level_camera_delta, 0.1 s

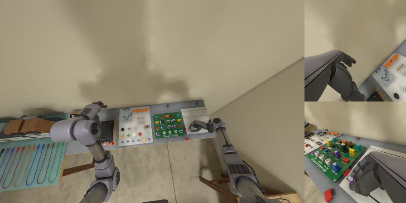R 336 896 162, -52 76 -39, -44 16 89, 4, tips 15 32 124, 21 58 125, 5 45 63, -12 43 56, -28 41 51. L -290 556 178, -7 100 6, -5 5 -100, 96, tips 15 12 123, 26 -105 124, 5 -106 125, -16 -106 122, -40 -102 103. Base. Head -6 64. Camera 930, 0 90 43, 100 0 0

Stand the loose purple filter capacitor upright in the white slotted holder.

R500500500500500500501t500500500i500501500m500500500r500500500l500500500 Lt500500500l500500500 B500500500
